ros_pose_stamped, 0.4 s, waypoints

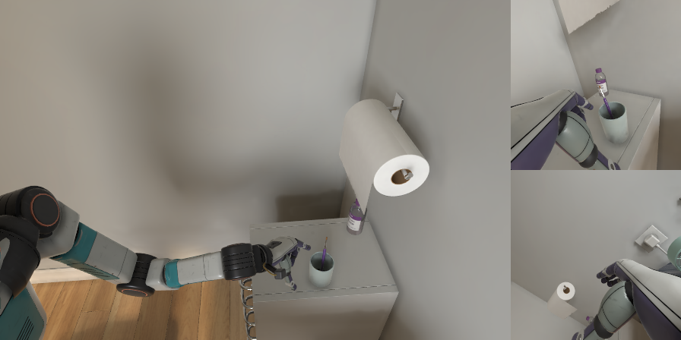R 616 -135 996, 7 100 6, 100 -7 -4, 93, tips 15 -10 122, 21 103 119, 4 105 123, -13 105 119, -28 102 98. L 628 256 708, 49 -5 -87, -48 -85 -21, 65, tips 15 10 122, 16 -103 119, 7 -36 87, -8 -31 78, -18 -32 71. Camera 518 -248 1461, 1 77 -63, 100 -5 -5
right_pose: {position: {x: 0.6165, y: -0.1352, z: 0.9956}, orientation: {x: -0.510, y: -0.456, z: -0.523, w: 0.508}}
right_gripper: {position: 0.0931}
right_thumb: {thumb_x: 0.0148, thumb_y: -0.0097, thumb_z: 0.1220}
right_index: {index_x: 0.0213, index_y: 0.1034, index_z: 0.1191}
right_middle: {middle_x: 0.0039, middle_y: 0.1051, middle_z: 0.1229}
right_ring: {ring_x: -0.0126, ring_y: 0.1054, ring_z: 0.1195}
right_little: {little_x: -0.0283, little_y: 0.1015, little_z: 0.0984}
left_pose: {position: {x: 0.6284, y: 0.2563, z: 0.7076}, orientation: {x: -0.929, y: 0.268, z: -0.250, w: 0.043}}
left_gripper: {position: 0.0647}
left_thumb: {thumb_x: 0.0152, thumb_y: 0.0099, thumb_z: 0.1222}
left_index: {index_x: 0.0158, index_y: -0.1035, index_z: 0.1185}
left_middle: {middle_x: 0.0067, middle_y: -0.0361, middle_z: 0.0867}
left_ring: {ring_x: -0.0084, ring_y: -0.0315, ring_z: 0.0781}
left_little: {little_x: -0.0181, little_y: -0.0321, little_z: 0.0706}

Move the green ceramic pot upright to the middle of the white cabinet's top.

right_pose: {position: {x: 0.6165, y: -0.1350, z: 0.9952}, orientation: {x: -0.510, y: -0.456, z: -0.523, w: 0.508}}
left_pose: {position: {x: 0.6252, y: 0.2824, z: 0.6775}, orientation: {x: -0.931, y: 0.068, z: -0.358, w: -0.024}}
left_gripper: {position: 0.0643}
left_thumb: {thumb_x: 0.0158, thumb_y: 0.0099, thumb_z: 0.1219}
left_index: {index_x: 0.0160, index_y: -0.1035, index_z: 0.1181}
left_middle: {middle_x: 0.0067, middle_y: -0.0364, middle_z: 0.0863}
left_ring: {ring_x: -0.0084, ring_y: -0.0315, ring_z: 0.0771}
left_little: {little_x: -0.0183, little_y: -0.0325, little_z: 0.0702}
